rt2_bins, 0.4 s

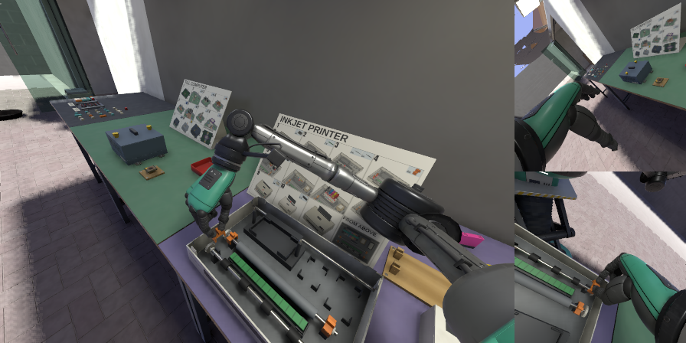R 434 -50 116, -3 -6 -100, -49 87 -4, 0, tips 17 37 124, 16 58 125, 7 45 63, -10 43 56, -22 42 51. L 532 395 374, 34 1 -94, -94 -1 -34, 96, tips 15 12 123, 21 -106 124, 4 -106 125, -13 -107 122, -28 -104 102. Base. Camera 169 -30 440, 78 -30 -55, -32 -94 6

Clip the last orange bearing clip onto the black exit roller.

0 130 137 103 127 129 141 255 128 128 128 128 128 128 128 128 128 128 128 128 128 128 128 128 128 128 128 128 128 0 128 128 128 128 128 128 128 128 128 128 128 128 128 128 128 128 128 128
